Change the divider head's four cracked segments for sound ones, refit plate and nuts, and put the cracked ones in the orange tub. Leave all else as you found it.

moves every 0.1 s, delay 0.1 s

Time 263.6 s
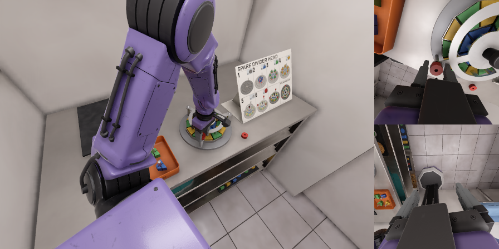C548 R591566253500600500561500421094e591530171 L515639359500600500549500587040e497517312 E552548

L500500500501427500500
L500500500501427500500
L500500500500430500500
L500500500500450500500
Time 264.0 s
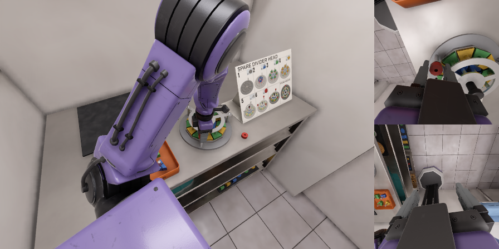C548 R591566253500600500561500421094e591530171 L515639359500600500466500594040e506520305 E552548

L500500500500473500461
hold
hold
hold
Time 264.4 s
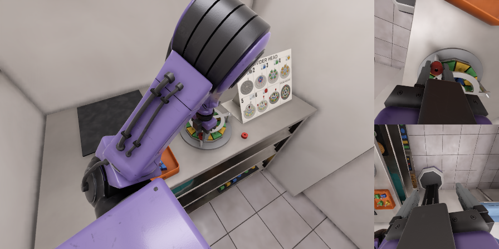C548 R591566253500600500561500421094e591530171 L515639359500600500437500577031e508522304 E552548

L500500501500505500500
L500500501500524500500
L499500501500547500500
L499500501500565500500
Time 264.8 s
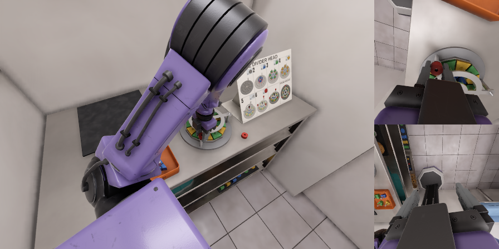C548 R591566253500600500561500421094e591530171 L515639359500600500456500590031e506521306 E552548

L499500501500572500500
L499500501500574500500
L500500501500574500500
L500500501500574500500
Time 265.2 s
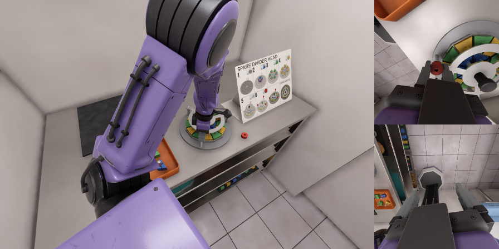C548 R591567253500600500561500421094e591530171 L515640359499600500538500593031e498518311 E552548

L500500501500574499500
L500500501499574499500
L500500501499574500500e467498523
L500500501499574500500
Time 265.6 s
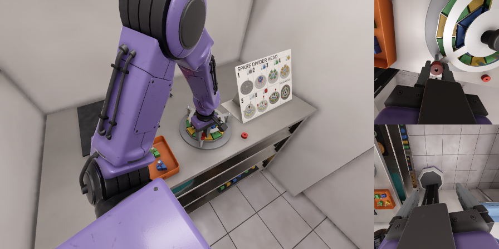C548 R591566253500600500561500421094e591530171 L515640359500600500595500532031e489516318 E552548

L500500501500574500500
L500500501499573500500
L500500501499573500500
L500500501499574500500
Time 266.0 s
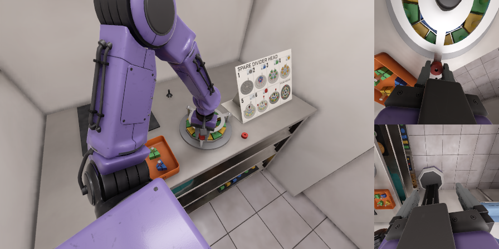C548 R591566253500600500561500421094e591530171 L515639359500600500586500449031e478517325 E552548

L500500501500574500500
L500500500500574500500e463514524
L500500500500574500500
L500500500500574500500
